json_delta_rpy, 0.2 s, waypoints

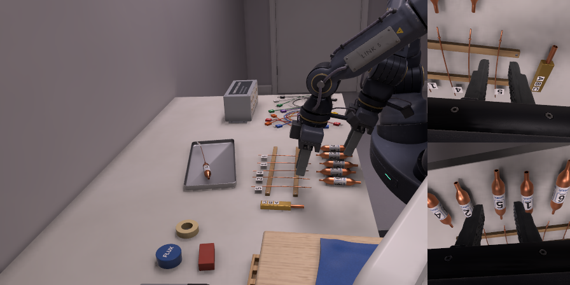R 301 96 62, 33 -9 -94, 25 97 0, 36. L 443 198 65, 22 -3 -97, 14 99 0, 24. Camera 576 1041 517, 8 -91 -40, -99 -5 -9

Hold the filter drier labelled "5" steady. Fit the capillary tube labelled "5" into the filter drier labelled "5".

{"right": {"position": {"x": 20.3, "y": -4.5, "z": -37.6}, "rotation": {"roll": 0.0, "pitch": 0.0, "yaw": -0.1}}, "left": {"position": {"x": 24.6, "y": -4.4, "z": -34.2}, "rotation": {"roll": 0.0, "pitch": 0.0, "yaw": 0.1}}}
